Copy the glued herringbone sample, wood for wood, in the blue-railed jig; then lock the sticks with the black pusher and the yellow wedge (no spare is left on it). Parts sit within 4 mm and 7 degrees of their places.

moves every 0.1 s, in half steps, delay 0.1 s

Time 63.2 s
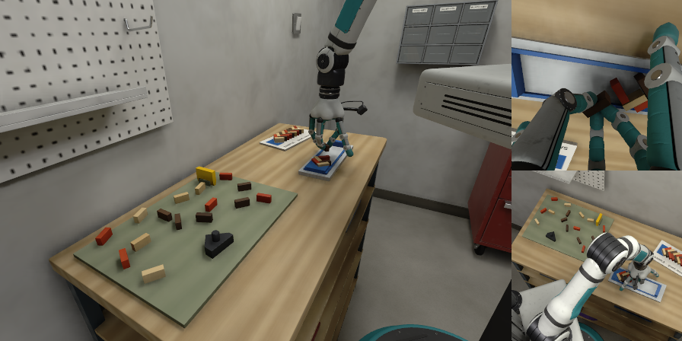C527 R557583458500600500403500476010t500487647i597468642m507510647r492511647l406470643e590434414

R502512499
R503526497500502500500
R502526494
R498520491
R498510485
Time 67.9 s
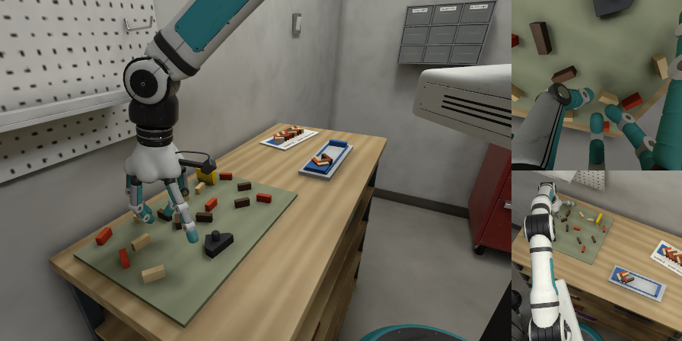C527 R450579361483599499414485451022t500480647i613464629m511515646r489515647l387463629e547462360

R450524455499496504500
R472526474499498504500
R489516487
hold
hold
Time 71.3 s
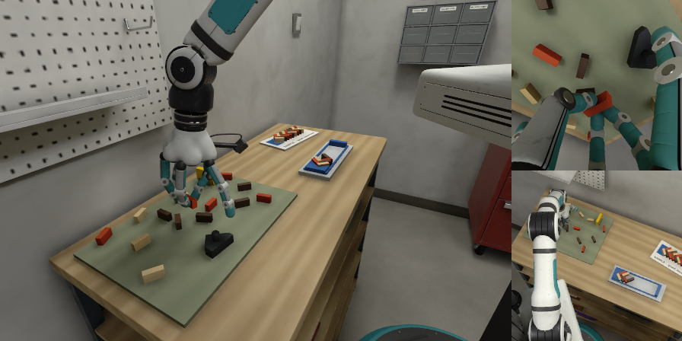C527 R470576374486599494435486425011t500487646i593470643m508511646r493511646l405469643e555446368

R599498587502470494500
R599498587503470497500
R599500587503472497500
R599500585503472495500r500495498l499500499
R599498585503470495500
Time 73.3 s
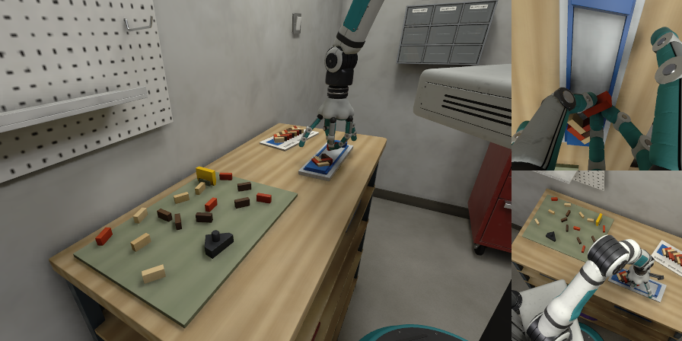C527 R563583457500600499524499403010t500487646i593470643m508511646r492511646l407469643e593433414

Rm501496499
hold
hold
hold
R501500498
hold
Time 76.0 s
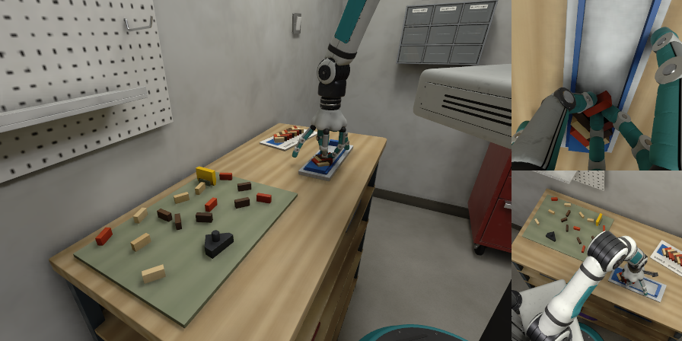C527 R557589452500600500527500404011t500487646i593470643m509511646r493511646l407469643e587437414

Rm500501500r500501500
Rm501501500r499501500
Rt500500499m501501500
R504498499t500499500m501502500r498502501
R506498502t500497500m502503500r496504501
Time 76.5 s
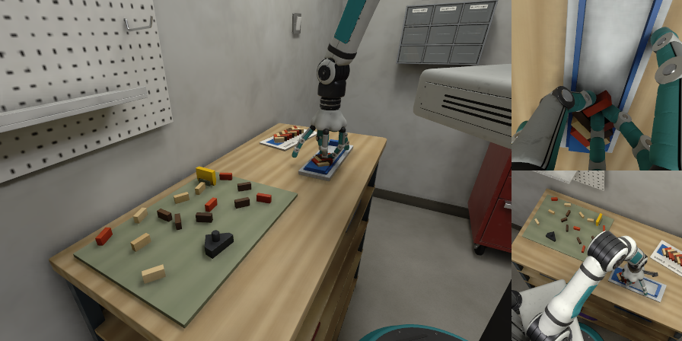C527 R557590452500600500527500404013t500485647i593470643m509512646r493511645l407469643e587437414

R508494502t500497500r496505501
R510480501m501501500r496505501
R505464497
R480456480502496501500i507497496r499501500l493498496
R453456458502492501500i513495492m500501500r500499500l488496493
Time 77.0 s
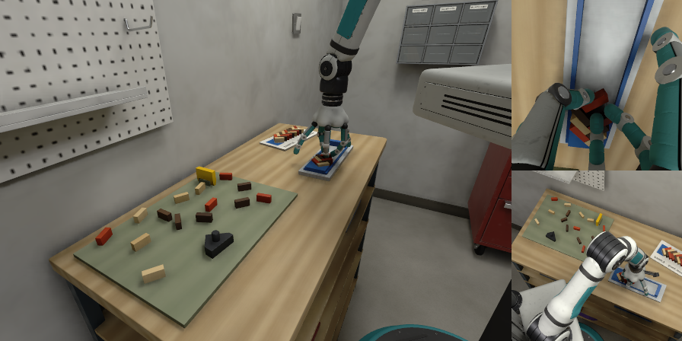C527 R558586453500600500527500404021t500481647i593470643m511514646r488516647l407469643e589434413

R427466435504488501500i515495490r501499500l488496492
R410478420504486501500i511496491m500501501l489497491
R403490414504486501500i507498494l491497493
R401496415503486503500
R403498416503484503500i503499498
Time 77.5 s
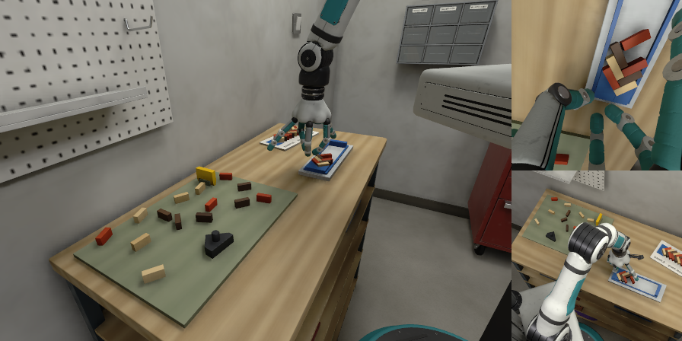C527 R538578436499600504537503407022t500481647i610464632m511515647r489515647l391464632e581430399

R403496416501484502500l499500499
R401496415503484503500
R401498413503484503500
R403500414503486505500i502500498
R401498415503486505500
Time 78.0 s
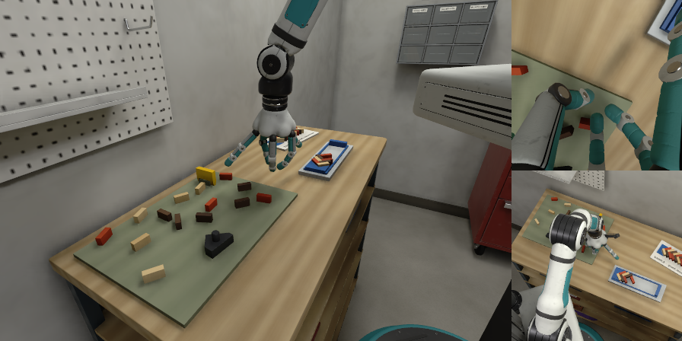C527 R510578413497600507550507414021t500481647i611464631m511515647r489515647l388463629e568434385

R403498416503484503500i502499498
R403498414503484503500i503499497
R401498415501484504500i502499498
R401496415501484504500
R403498416503486505500
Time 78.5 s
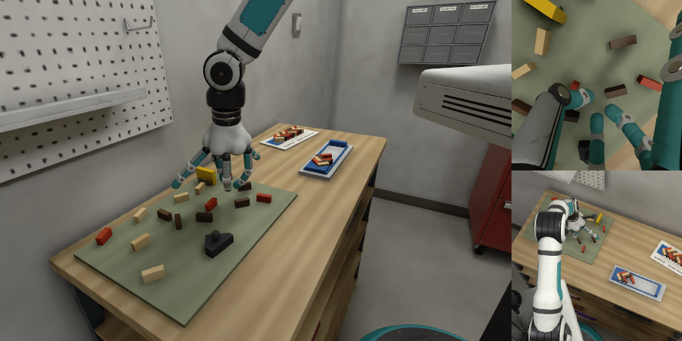C527 R483578390494599509562511422021t500481647i612464630m511515647r489515647l387463629e557443372

R403498416503486505500
R403500416503484505500
R404504418503484505500
R413510425503486505500
R423516433501488504500
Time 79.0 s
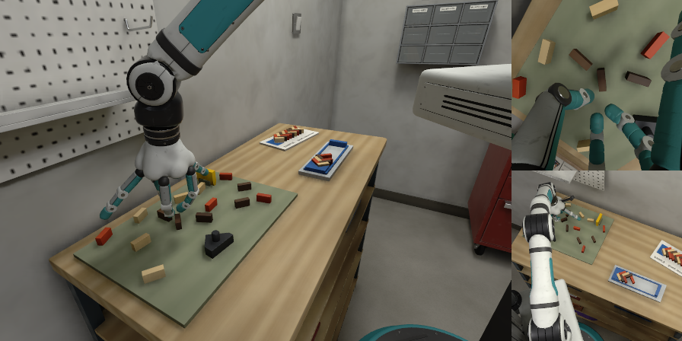C527 R455579367490599511572515432021t500481647i613463629m511515647r489515647l387463629e548460359

R443524449501490504500
R465530470
R483520485499498502500
hold
R502498501
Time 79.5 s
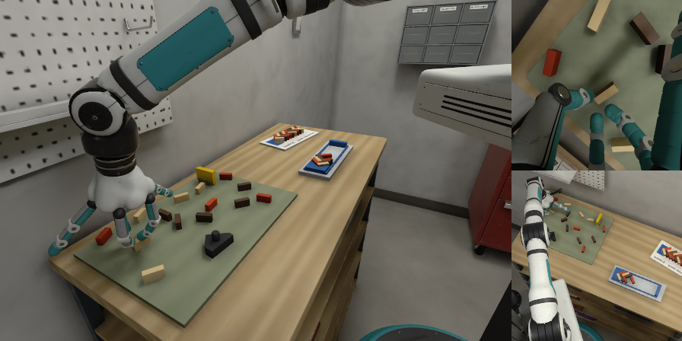C527 R441585355487599511576517438021t500481647i613463629m511515647r489515647l387463629e543482353

hold
R504500501t500501500m499499500r500499500
R512514509500494500500t500505500m497496500r502496500
R520532518500490500500m497495500r503496500
R518532517499492502500t500505500m497495500r503496500
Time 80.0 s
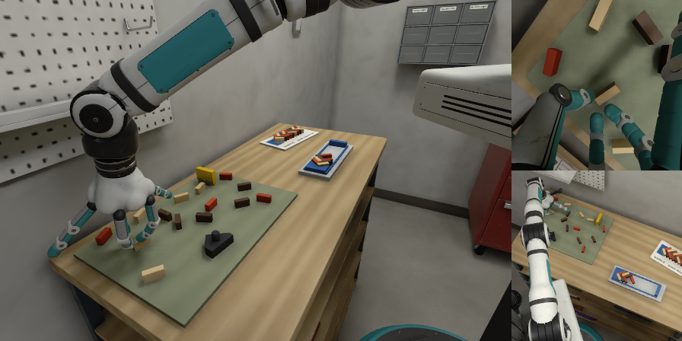C527 R442587355487599511577517439019t500483647i613463629m510514647r489514647l387463629e543482354

R510516509t500505500m496495500r503496500
R505504503t500502499m499498499r501499499
Rt500505497i498501501m498496497r502497498l502501502
Rt500506496i495502504m498495496r502496497l506502505
Rt500507496i493502506m497494497r503495497
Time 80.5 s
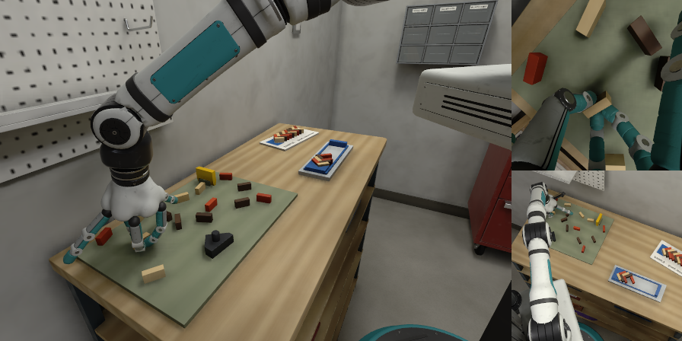C527 R444591358486598510579517442011t500486647i612464630m507511647r492511647l388464629e543481355

R502492499i495501504l506502505
R502482499m498494497r502495498l506502505
R504470499i499500500l506502505
R506464502l506502504
R519454515501508498500i501500499l506502504
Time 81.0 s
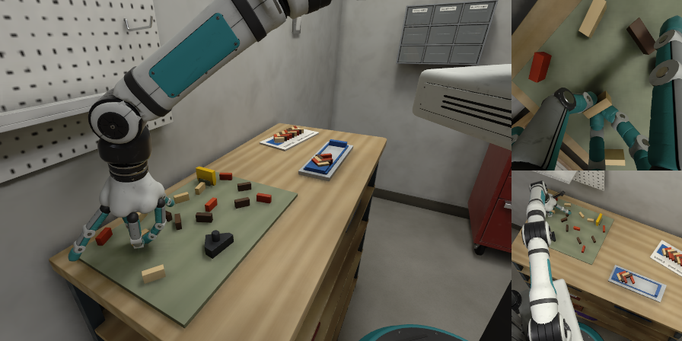C527 R444588358486598510579518442010t500487647i601467639m507510647r492511647l397467637e543478355

R537448531501520498500
R561454552499534498500l505501503
R580468571497544497500
R590480582497550497500
R593490583497552497500
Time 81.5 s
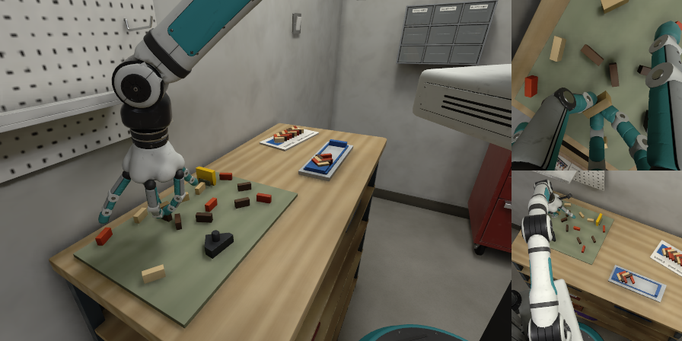C527 R456578369490599512564516425010t500487647i598468641m507510647r492511647l404469642e548459360

R594496581497552497500i504499497l502501501
R594498581497552497500
R593498583497552497500
R593498583497552497500
R592498581498552499500
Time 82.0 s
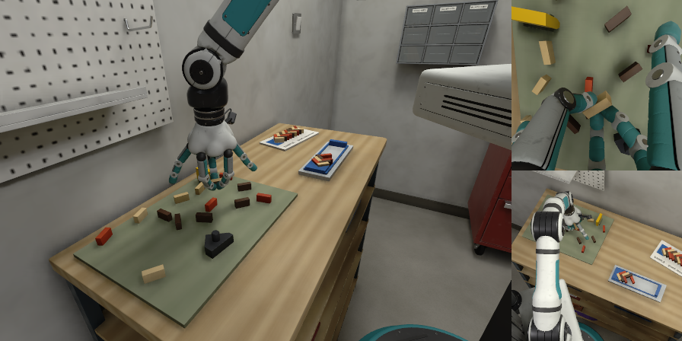C527 R481576391497599511521512403010t500487647i598468641m507510647r492511647l407470643e557444371

R594498581498552499500
R593498583496550499500
R593498583496550499500
R592498581498552499500m499494498r501495498
R594498581498552499500
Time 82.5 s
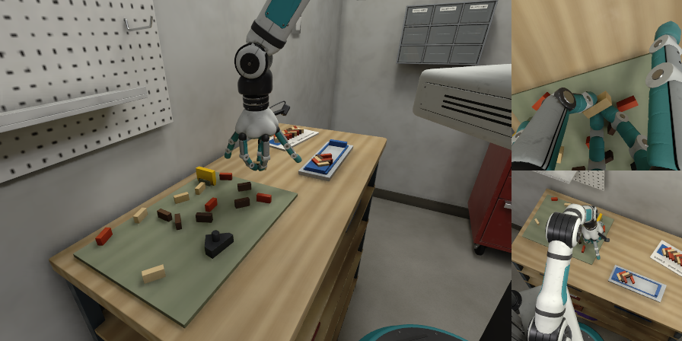C527 R506577414502600508473508404010t500487647i598468641m507510647r492511647l407470643e566436385

R594496581498552501500
R594498581498552501500
R594498581498552501500
R594498581498550501500
R595500579498550501500
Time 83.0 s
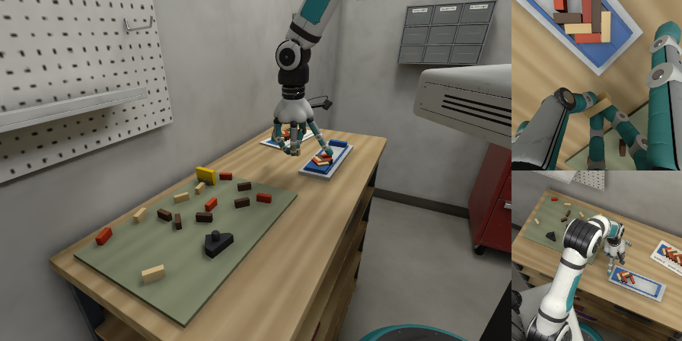C527 R531577436503600504430505428010t500487647i598468641m507510648r492511647l407470643e578432398

R593502579499550502500
R587508575499548502500
R579516567499544502500
R559522549499532502500
R537528531502520501500
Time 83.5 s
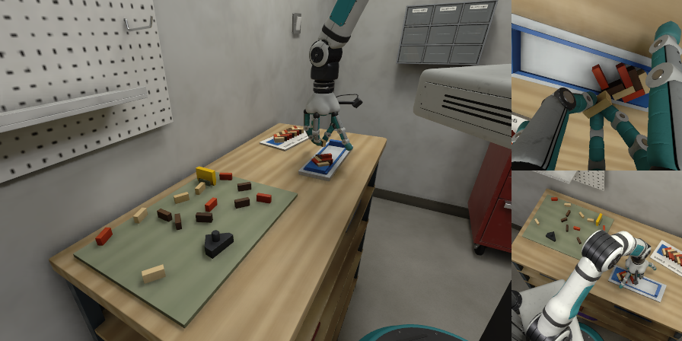C527 R555579457502600500406502466010t500487647i598468641m507510648r492511647l407470643e590432411

R519520515502510501500
hold
hold
hold
R501514498500504500500m500493497r500495498
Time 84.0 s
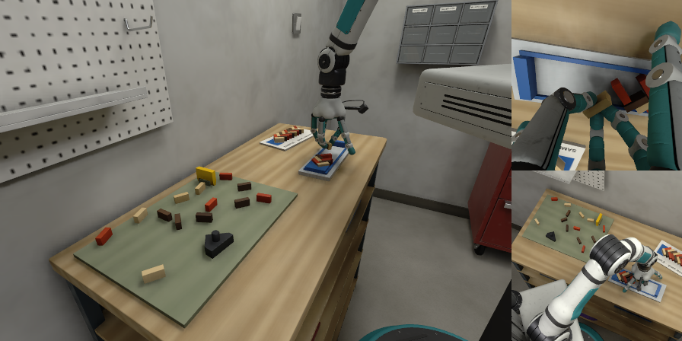C527 R560583462501600500403501476010t500487647i598468641m507510648r492511647l407470643e591435416

R501528498499506502500
R499530496499504502500
R498520491
R498510483
R498502479
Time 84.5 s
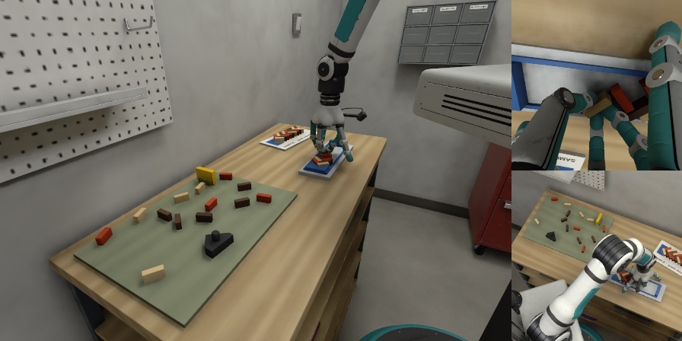C527 R559589461500600500402500479010t500486647i598468641m508510647r492510647l407470643e590439418

R500498477
R502498478
R503498482
R502498484
hold
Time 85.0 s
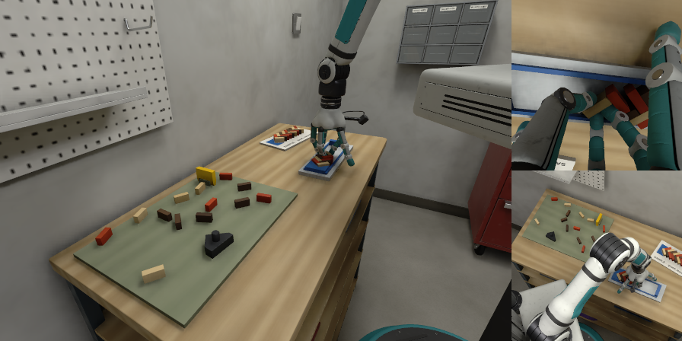C527 R559590456500600500402500479010t500486647i598468641m508510647r492510647l407470643e588438416

hold
hold
R502500499t500503499i502499499m499497499r500497499
Rt500500499i501500500m500499500r500499500
R502500499t500499500m501500500r500501500
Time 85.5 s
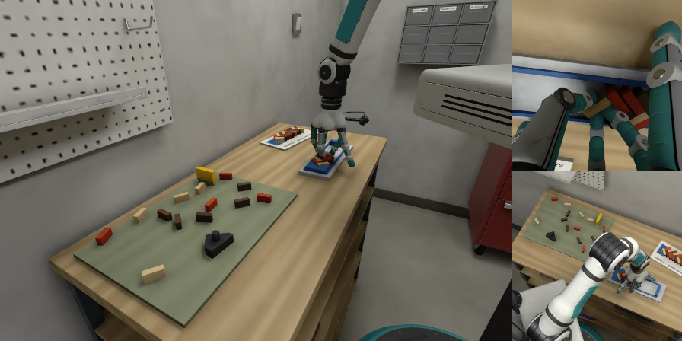C527 R559590455500600500402500479011t500486647i599468641m507510648r492511647l407470643e588438416

Rm501501500r499501500
Rt500500499r499501500
R502498501t500499500i502499499m502502500r499501500l499500499
R501496502t500495500i503499498m504506500r497504500l498499499
R503492505t500495500i507497495m505507499l489497493
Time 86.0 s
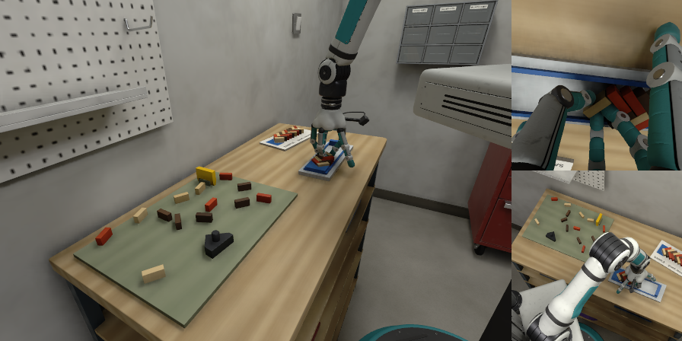C527 R559590455500600500402500479014t500484647i598468641m509511647r491512647l406470643e588438416

R502480507t500498500i510497492m504507500l488496492
R497464503502498501500i507498494m503506500r499501500l488496491
R478454482502484501500m500501500l491497493
R457454453500468500500i504498497m499498500l493498494
R432466430498452499500i510496491
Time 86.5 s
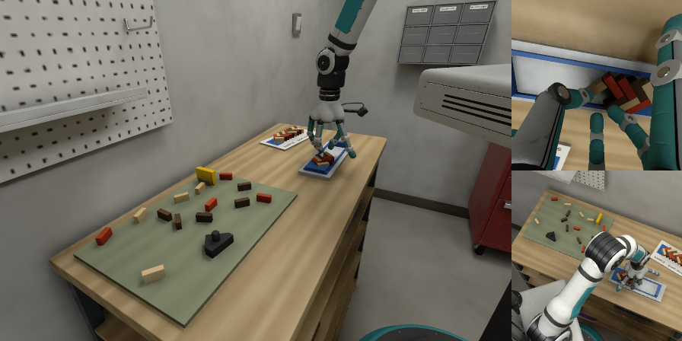C527 R555582454500600501404500471024t500480647i603467637m513518647r489515647l391465632e589434412

R415480417500440500500m499498500l497499498
R409490409500434500500i507498494
R407494406499434502500
R407496408498434501500
R409498409498434501500
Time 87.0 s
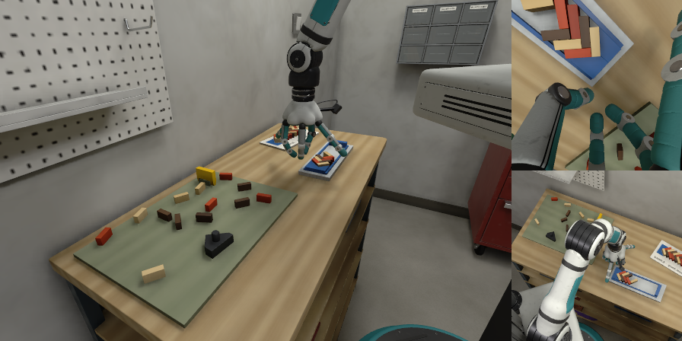C527 R531578430500600501436501423022t500480647i613463629m512515647r489515647l387463629e579431398

R409500409500434500500
R409500407499434502500
R409500407499434502500
R411502409499436502500
R415508417498440501500
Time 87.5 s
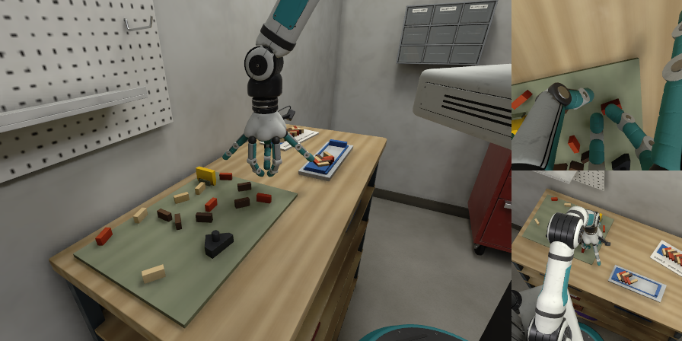C527 R506579406500600501493501400022t500480647i613463629m511515647r489515647l387463629e567435384

R425516426498446501500
R447526444499460502500
R468528464499476502500
R486518484499488502500
hold
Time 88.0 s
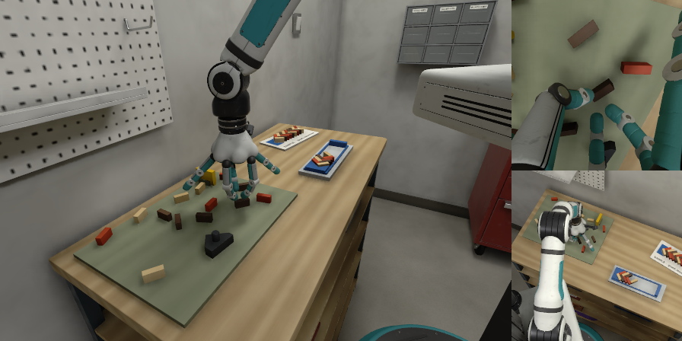C527 R490585390500600500531500405022t500480647i613463629m511515647r489515647l387463629e557445376

hold
R504498501500502500500
hold
hold
R512516503t500503500m499499500r501498500
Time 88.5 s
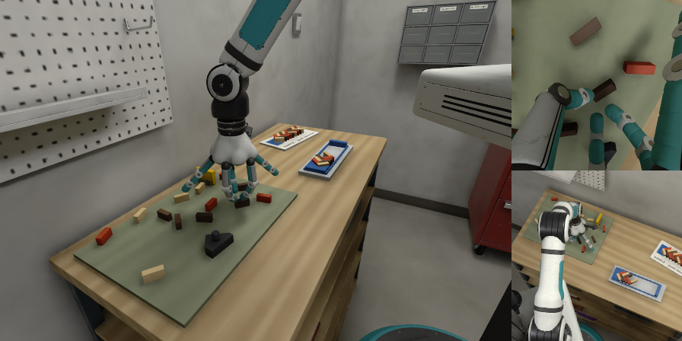C527 R490585390500600500531500405022t500480647i613463629m511515647r489515647l387463629e556446375

R521534506t500506500m497496500r503495500
R519530505t500506500
R510514503t500506500m497496500r504495500
Rm497496499r504495499
Rt500503498m499498499r502497498
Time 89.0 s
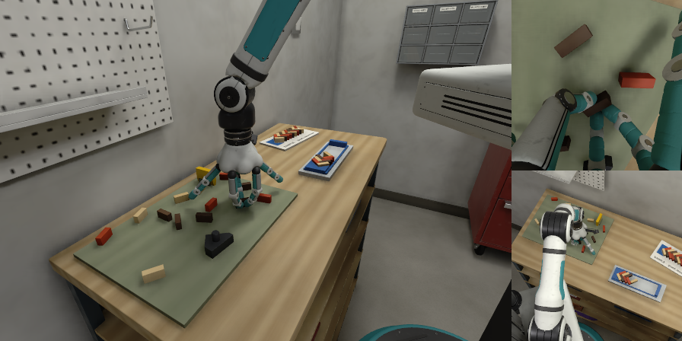C527 R493591391500600500531500405012t500486648i613463629m509512647r492511648l387463629e555448377

R502498499t500507495i497501502m498496497r502495496l502501502
R502498499i494502505l506502505
R502490499t500508496i494502505m498496498r503495497l506502505
R502480499t500507497i494502505l506502505
R502470499i494502505r502494498l506502505
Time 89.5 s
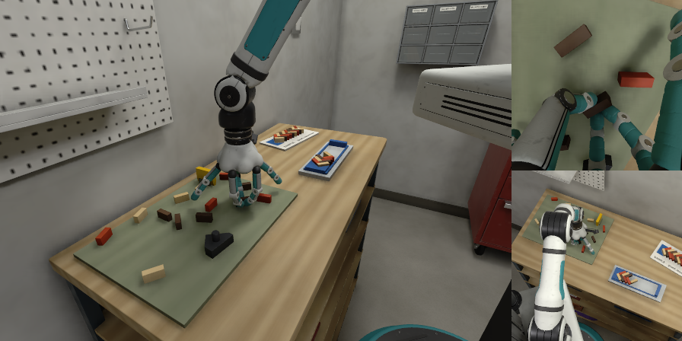C527 R493590391500600500531500405010t500487647i607465634m508511646r493511647l393465634e555448377

R506462502i494502505m498495497r502494497l506502505
R518452517i494502504l506502504
R538448535
R563458557i496501502m498496498
R582472574500502500500i496501502l504501502
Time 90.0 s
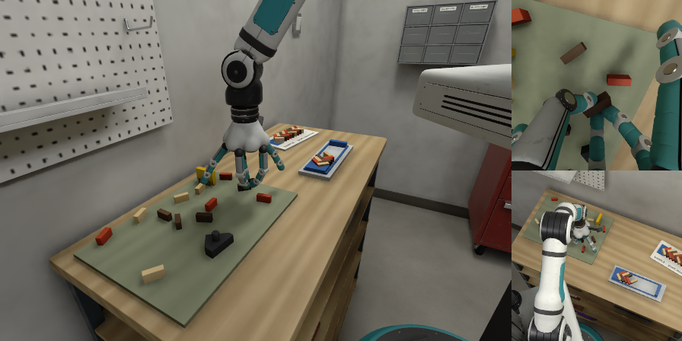C527 R499579397500600500531500405010t500487647i599468640m508511646r493511647l401468640e561439378

R590484582500504500500i495502503l504501502
R589490584r501494497l504501502
R590496582501502498500
R590498582501502498500
R592498583501502498500
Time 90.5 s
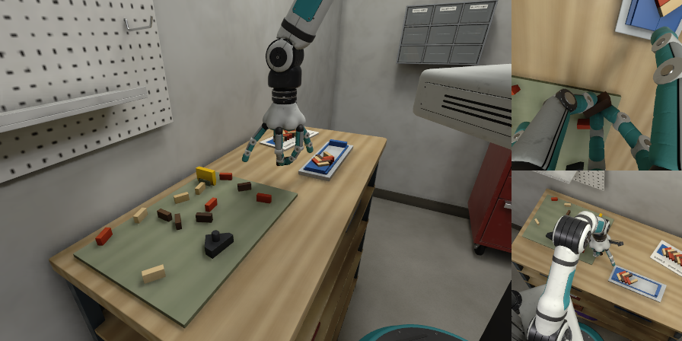C527 R522576419500600500529500404010t500487647i593470643m508511646r492510647l405469642e573431389

R592498583502504501500m499495498l501500501
R590498582
R590498582501502498500
R590502582501502498500
R588506580
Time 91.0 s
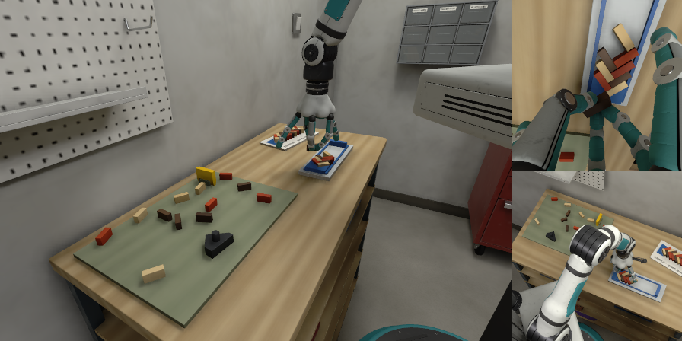C527 R546576442500600499526499404010t500487647i593470643m508511646r492510647l406469643e585428402

R582510574502504499500
R572516565
R551524547
R534526528
R516516510
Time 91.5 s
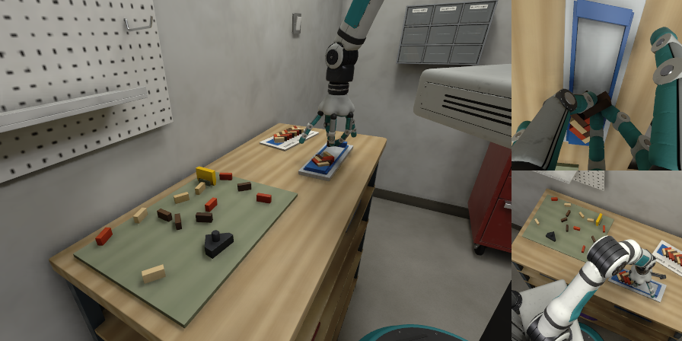C527 R564581459500600500525500403010t500487647i593470643m508511646r492510647l406469643e594431414

R506504502t500508496m500495498r501494498
hold
hold
R501514498500496500500
R501530498500492500500
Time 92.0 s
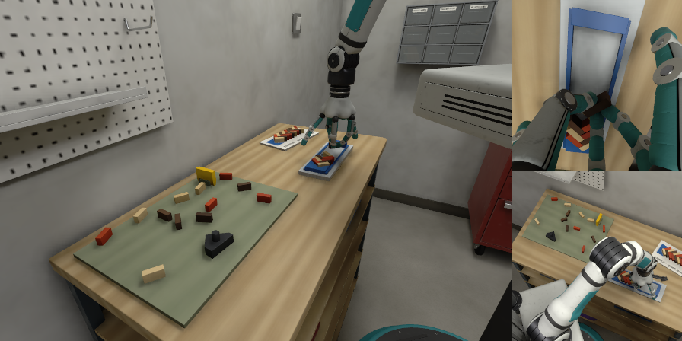C527 R566583460500600500525500403010t500487647i593470643m508511646r492510647l406469643e594433415

R499530496500492500500
R496520491
R491510487
R485504486
R485500488
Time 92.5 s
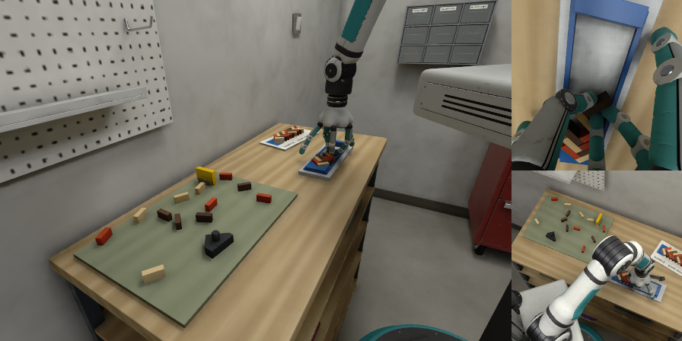C527 R564589459501600500529500404010t500487647i593470643m508511646r492510647l406469643e592437418

R485498488
R486496490499500502500
R489496493
hold
hold
